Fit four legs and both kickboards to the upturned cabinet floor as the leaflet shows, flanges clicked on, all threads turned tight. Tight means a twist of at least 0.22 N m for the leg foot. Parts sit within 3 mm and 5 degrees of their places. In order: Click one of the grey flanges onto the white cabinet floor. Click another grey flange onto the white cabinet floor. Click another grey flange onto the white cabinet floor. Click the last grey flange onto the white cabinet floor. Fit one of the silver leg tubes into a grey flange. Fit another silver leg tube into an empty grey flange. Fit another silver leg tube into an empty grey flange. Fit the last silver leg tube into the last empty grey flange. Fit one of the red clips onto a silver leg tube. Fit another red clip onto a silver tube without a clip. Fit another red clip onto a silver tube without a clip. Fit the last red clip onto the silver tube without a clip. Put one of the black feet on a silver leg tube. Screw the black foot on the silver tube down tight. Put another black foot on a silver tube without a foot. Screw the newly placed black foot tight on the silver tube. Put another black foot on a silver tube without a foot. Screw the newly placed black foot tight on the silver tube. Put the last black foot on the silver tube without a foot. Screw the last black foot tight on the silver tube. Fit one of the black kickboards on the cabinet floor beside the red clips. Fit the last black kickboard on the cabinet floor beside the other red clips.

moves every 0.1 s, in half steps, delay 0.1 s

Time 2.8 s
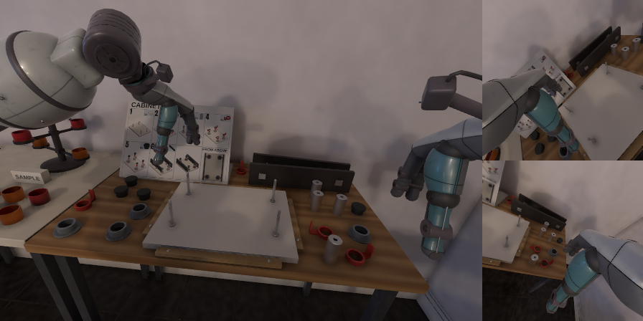C525 R572548318501600500537500593119t521486652i530630654m506630655e626544210 L464550378501600500463501407119t522514652i530370654m506370654e348542341

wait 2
Ri501500500m501500500
Ri503500500m502500500
Rm503500500
Ri502501500
hold
Ri501500500
hold
Ri500497501
R499502504502504510500t500503501i500494501m500496500 L484496501500502500500
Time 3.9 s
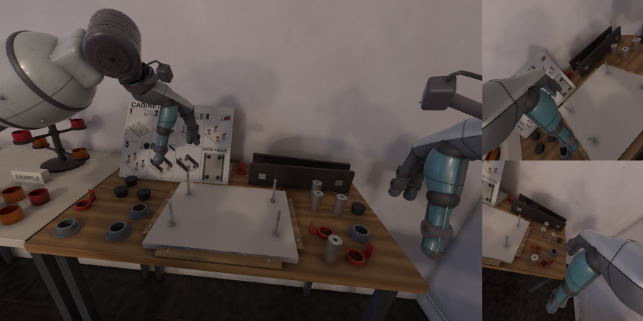C525 R572548318501600500537500593119t521486652i534630654m509630655e626544210 L464550378501600500463501407119t522514652i530370654m506370654e348542341

R497504509504510526500t500507501i500491501m500493500 L462490500500506500500
R496502513504520548500t500510501i500490500m500490500 L427488502500512500500
R494498515505528566500t500510501i500490500m500490500 L399490502500518500500
R494492513502534577500t500510500i500490500m500489500 L379496503498522500500
R491488508499536583500t500510500i500490500m500489500 L371498503498522500500e382478395
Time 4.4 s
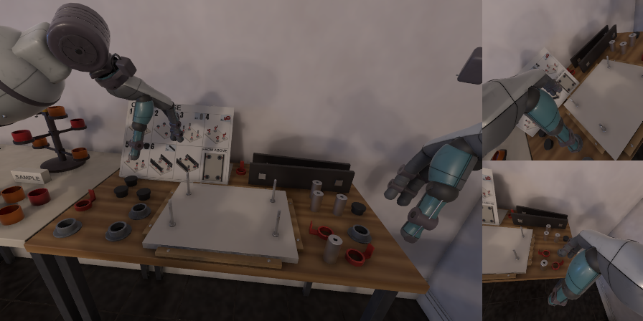C525 R570548321466594505548513586098t521498654i533614655m509618654e626546206 L449548378500600501454501411119t522514652i530370654m506370654e336542332

R492482501493536584500t500510500i500490500m500489500 L369502503498522500500t500497501i500503501m500504500
R491478493487536585500t500510500i500490500m500490500 L367502503500522500500t500493501i500507501m500507500
R488474490481534584500t500510500i500490500m500490500 L369506505500522498500t500490501i500510501m500510500
R486470486475532585500t500510500i500496500m500489500 L373508504498522498500t500490500i500510500m500510500
R486466486471530584500t500509500i500495500m500495500e498492452 L389510504498518500500t500490500i500509500m500511500
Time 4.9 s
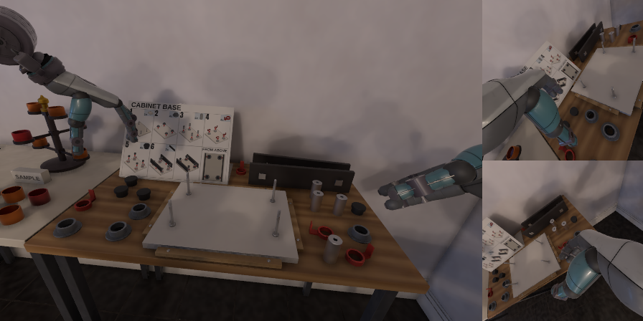C525 R565541321415549517547558566065t521514654i533598655m509601655e626549192 L416549379500600501437501422105t522505653i530380655m506379654e309535304

R487464484469528584500t500502500m500495500 L412512504498514500500t500490500i500510500m500511500
R490464487467526582500t500502500 L444512503500510500500t500489500i500510500m500511500
R493462493467524582500t500502499i500497499 Lt500489500i500510500m500510500
R496466501465524583500t501513498i500493499m500494499 L496502501t500489500i500510500m500510500
R500468510465524583500t500501500i501500500m501500500 Lt500489500i500511500m500511500
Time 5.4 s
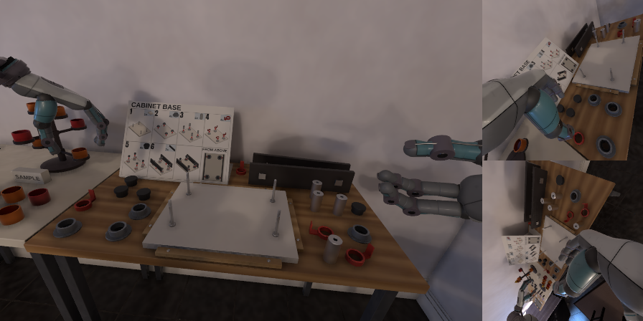C525 R561529319407489535503593537052t522521653i533593654m509594655e625547181 L400551380501600501430501428072t522488653i530396655m506396654e300529287

R507476521464526581500i500502500m500502500 Lt500492500i500504500m500505500
R513482532466528580500t499495501 Lt500498500i500504500m500504500
R522498549470534580500m500501500 Lt500498500m500502500
R529512566476542577500e497516496 Lt500498500i500505500
R537528581481552572500 Lt500487498i500511498m500505499
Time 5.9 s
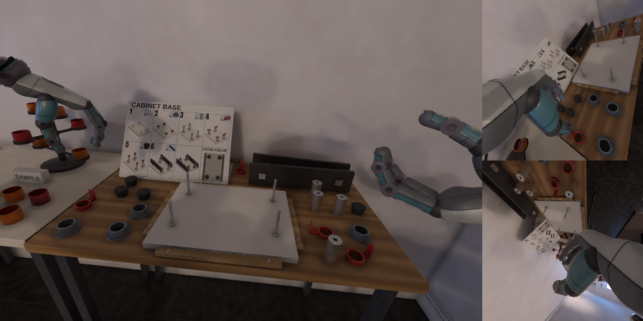C525 R566523329444448565445582518052t521522653i533594654m509594654e624547175 L400551380500600501430501428054t522479653i530405655m506405654e300529288

R545536590488562567500 Lt500499500i500501500m500501500
R550536587495568559500 Li500496500m500499500
R553524577500572553500
R553508562502570552500
R552494548502568561500
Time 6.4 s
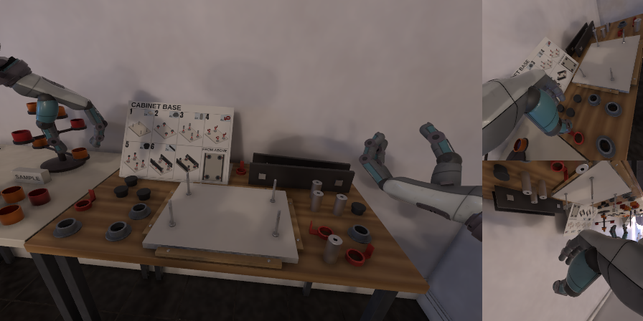C525 R582529350516440579428548551052t521522653i533594654m509594654e623561183 L400551380500600501430501428051t522477653i530406655m506406654e300529288

R550490536499562569500
R548494531496552576500 Lt500501500
R537508530491540582500
R527522532486530587500
R516536534480520588500
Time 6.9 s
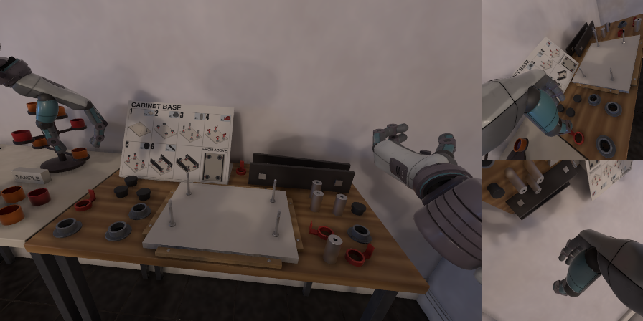C525 R597531359576476560440508580052t521522653i533594654m509594654e617580208 L400551380500600501430501428052t521478653i530406655m506406654e300529288

R508546537476514589500
R502554536474512589500
R498562535470510588500
R495566529465510587500
R493568519461510585500
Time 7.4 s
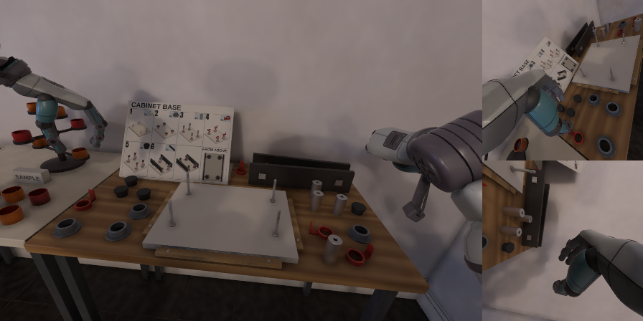C525 R598548367573549547453486587052t521522653i533594654m509594654e610585231 L400551380500600501430501428052t521478653i530406655m506406654e300529288

R492568511458508582500
R493566505456508580500
R492564501454506578500
R491564497452504577500
R491572495459502561500
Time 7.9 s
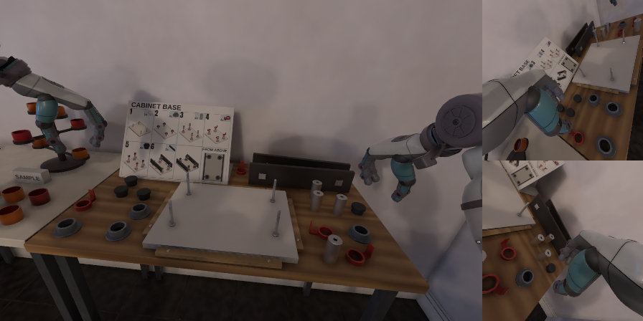C525 R594567368521597514467493594052t521522653i533594654m509594654e604585247 L400551380500600501430501428052t521478653i530406655m506406654e300529288

R493590495477502534500
R495596495
R497580496
R500550498
R498526500
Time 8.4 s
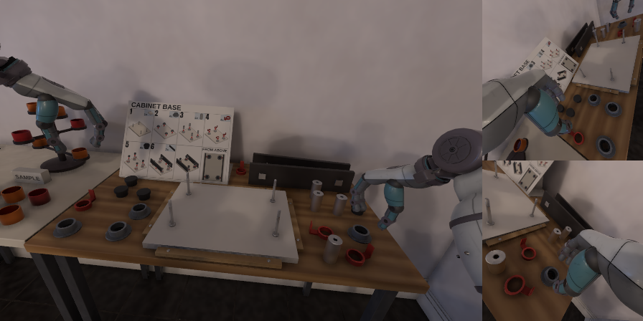C525 R591587366500600500469500595052t521522653i533594654m509594654e599592247 L400551380500600501430501428052t521478653i530406655m506406654e300529288

hold
R500500500
hold
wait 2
R495516505
R491532508502498500500
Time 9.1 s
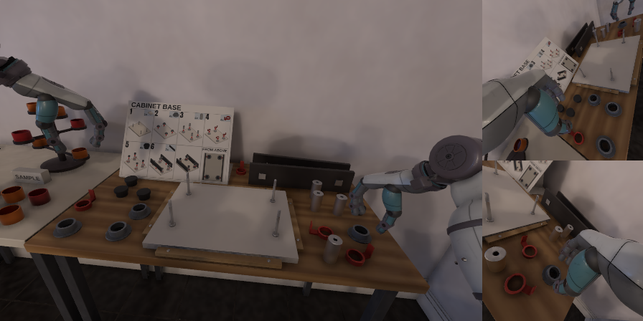C525 R591589366500600500469500595052t521522653i533594654m509594654e599593246 L400551380500600501430501428052t521478653i530406655m506406654e300529288

R491548506
R496548503t500502500i500499500m500499500
R500540500t500504500
R500528500t501508499i500497500m500497499
R500514500t500500499i500499500m500499500
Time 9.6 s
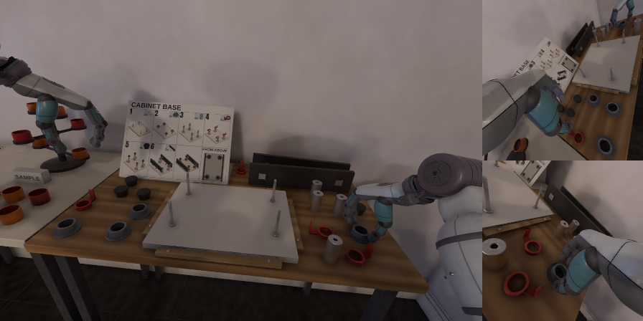C525 R590599367500600500468500595050t521523653i533593654m509594654e597598243 L400551380500600501430501428052t521478653i530406655m506406654e300529288

Rt500498500
hold
Rt500500501i500499500m500499500
Rt500505500i500496500m500495500
Rt500508500i500492500m500492500
Rt500511500i500490501
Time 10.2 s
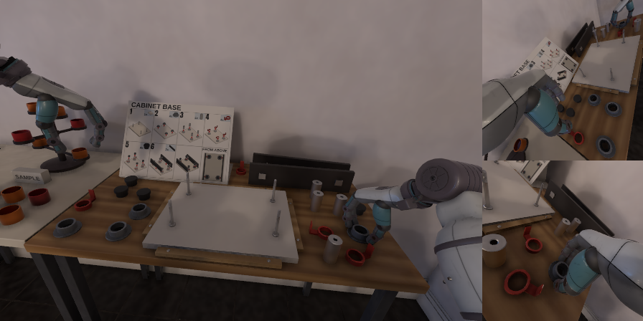C525 R590601367500600501468499595045t521525653i533590654m509591654e597599243 L400551380500600501430501428052t521478653i530406655m506406654e300529288

Rt500505499i500501500m500498499
Rt501517496i499496498m499492497
Rt503528491i498490496m499486494
Rt503531490i498486496m499483494
Rt503531490i499484496m500480493
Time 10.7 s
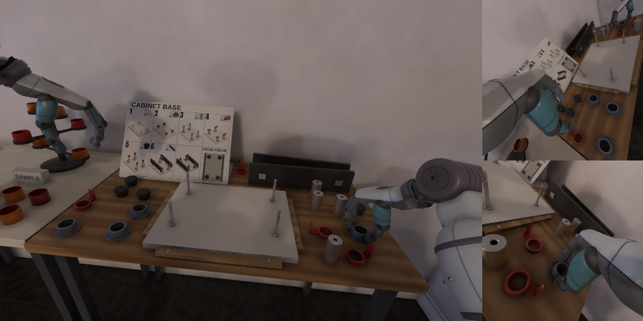C525 R590601367500600501468499595038t522530653i533587654m509591655e597599243 L400551380500600501430501428052t521478653i530406655m506406654e300529288

Rt502530491
hold
Ri498484496
hold
hold
R494478499
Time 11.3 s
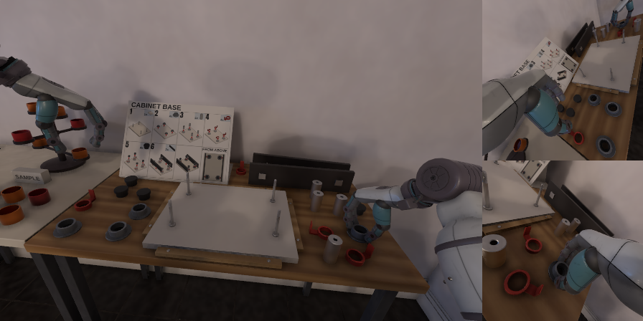C525 R590601367500600501468499595037t522531653i534587654m509591655e597599243 L400551380500600501430501428052t521478653i530406655m506406654e300529288

R484452499
R461424496500496500500
R436418492498494500500
R411422490500492498500
R395434489500492500500
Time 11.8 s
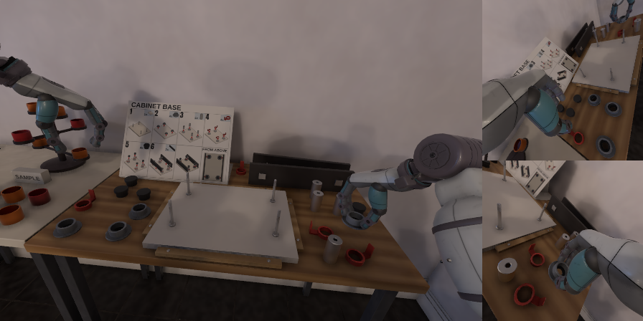C525 R580586366500600501466500594037t521531653i534586654m509591655e597595247 L400551380500600501430501428052t521478653i530406655m506406654e300529288

R384448486498490500500
R380458485498490500500
R378466485498490500500
R376472485500490502500
R382480487500490502500
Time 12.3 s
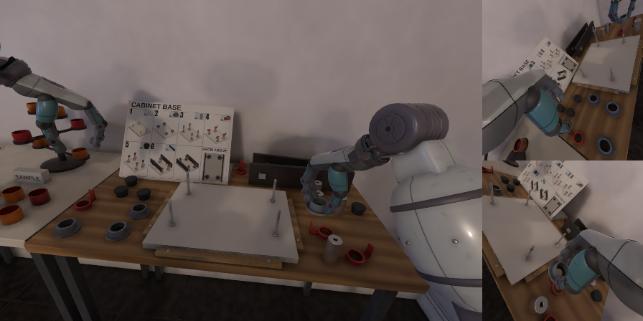C525 R551574362501600500458500591037t521531653i534586654m509591655e592593257 L400551380500600501430501428052t521478653i530406655m506406654e300529288

R393488487498490502500
R418496491498492502500
R442502493
R471506497
hold
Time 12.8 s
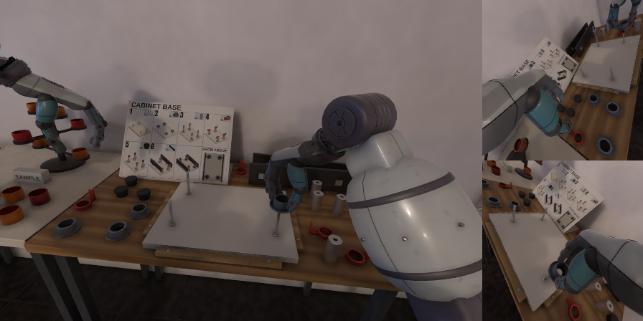C525 R529573359501600500453500588037t521531653i534586654m509591655e585595265 L400551380500600501430501428052t521478653i530406655m506406654e300529288

R500500500500498500500
hold
Rt504529491m499479492
R500508500
R500524502
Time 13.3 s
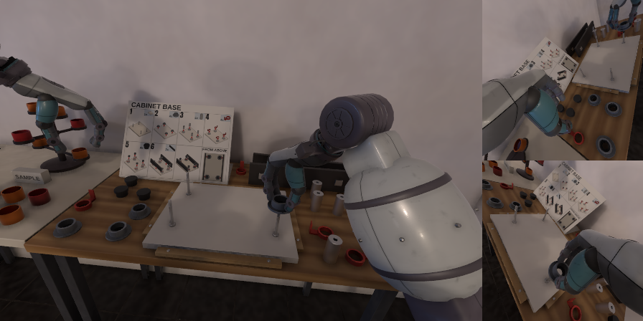C525 R529573359501600500452500588037t521531653i534586654m509591655e585595265 L400551380500600501430501428052t521478653i530406655m506406654e300529288

R500544502t504527493i498487497m499480493
R500560502t503520495i498490498m499484494
R500570500
R500574500
R502566500
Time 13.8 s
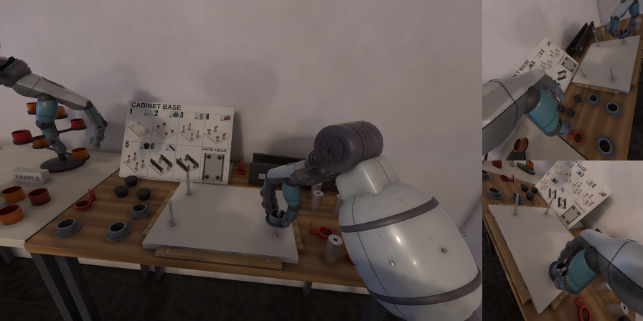C525 R529586360500600500452500588037t522531653i534586654m509590655e584601260 L400551380500600501430501428052t521478653i530406655m506406654e300529288

R502554500
R500540500
R498528500
R500520500
R500528500t502524494i499489498m500483494
